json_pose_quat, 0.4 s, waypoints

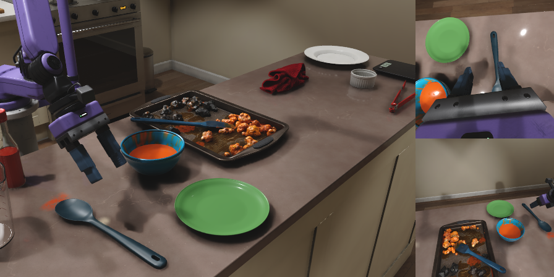R 571 -51 128, 58 13 -80, 19 -98 -2, 56. Camera 1194 -430 570, -61 64 -47, 72 69 1
{"arm": {"position": [0.571, -0.051, 0.128], "rotation": [0.040, -0.945, -0.089, -0.312], "gripper": 0.056}}

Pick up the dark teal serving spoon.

{"arm": {"position": [0.606, -0.078, 0.105], "rotation": [0.021, -0.939, -0.054, -0.338]}}
